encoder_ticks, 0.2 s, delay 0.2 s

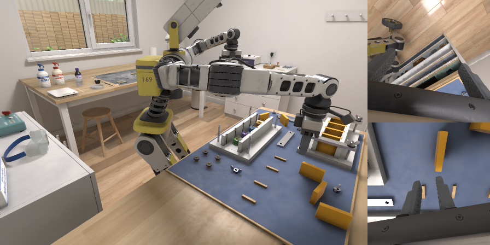R joints 104 50 -110 72 -79 84 41, 525 -360 89, -1 0 -100, -37 -93 0, 25. L joints 113 81 -89 119 105 -109 -44, 330 350 200, 0 0 -100, 100 9 0, 110. Torso joints 372. Base. Camera 207 -981 452, -11 90 -42, 99 13 1
3226,2622,796,2873,1154,3002,2520,25,3336,2966,1031,3402,3246,812,1549,110,372,0,0,2048

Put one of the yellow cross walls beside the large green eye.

3183,2587,797,2714,1167,2987,2601,25,3336,2966,1031,3402,3246,812,1549,110,372,0,0,2048
